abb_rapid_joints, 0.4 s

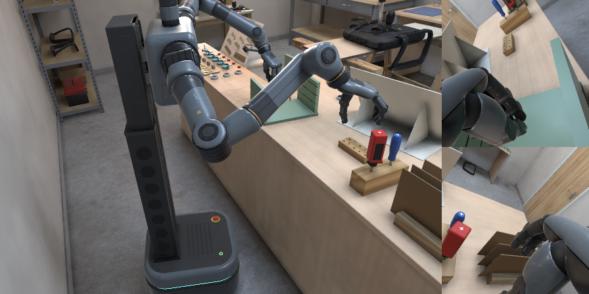R joints 9 65 6 121 45 -82 42, 560 -420 338, 12 -3 -99, 96 -26 12, 67, tips 17 5 124, 27 88 125, 6 88 124, -16 89 121. L joints 76 100 -97 117 124 -32 -49, 489 323 171, 1 0 -100, -54 84 0, 0, tips 17 -39 123, 24 -53 125, 6 -51 124, -13 -42 57. Torso joints 684. Base. Camera 89 -1234 814, 7 84 -54, 99 -12 -6
T_ROB_R: MoveAbsJ [8.7,65.3,5.8,120.6,44.8,-81.5,41.5], vmax, fine, tool0;
T_ROB_R: g_MoveTo 66.6;
T_ROB_R: Set_thumb [16.6,5.0,123.6];
T_ROB_R: Set_index [27.3,87.9,124.5];
T_ROB_R: Set_middle [5.6,88.3,124.4];
T_ROB_R: Set_ring [-16.3,88.5,121.1];
T_ROB_L: MoveAbsJ [75.9,99.8,-96.9,117.1,124.4,-32.4,-48.5], vmax, fine, tool0;
T_ROB_L: g_MoveTo 0.0;
T_ROB_L: Set_thumb [17.3,-39.1,123.3];
T_ROB_L: Set_index [24.0,-52.9,124.6];
T_ROB_L: Set_middle [5.6,-51.3,124.1];
T_ROB_L: Set_ring [-13.5,-42.2,57.2];
Set_torso [683.8];
Set_base [0.0,0.0,0.0];

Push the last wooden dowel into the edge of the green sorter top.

T_ROB_R: MoveAbsJ [8.5,65.2,6.1,120.5,44.9,-81.4,41.3], vmax, fine, tool0;
T_ROB_L: MoveAbsJ [76.0,99.6,-96.9,117.1,124.0,-32.3,-48.1], vmax, fine, tool0;
T_ROB_L: g_MoveTo 0.6;
T_ROB_L: Set_thumb [17.9,-45.1,121.5];
T_ROB_L: Set_index [24.0,-49.1,123.2];
T_ROB_L: Set_middle [5.6,-48.5,123.4];
T_ROB_L: Set_ring [-13.2,-41.4,57.6];
Set_base [0.0,0.0,5.8];
